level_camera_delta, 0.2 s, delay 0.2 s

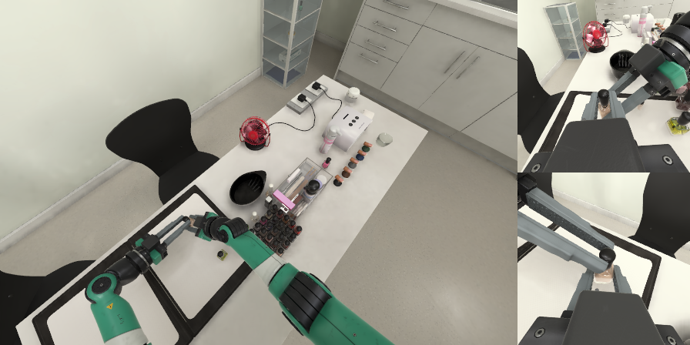R -245 687 155, -73 64 24, 31 0 95, 29. L -249 637 147, 49 42 76, 84 0 -55, 17. Base. Camera 763, 0 89 46, 100 0 0

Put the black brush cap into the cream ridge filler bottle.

R500500500500500500471 L500502500500500500483 B500500500
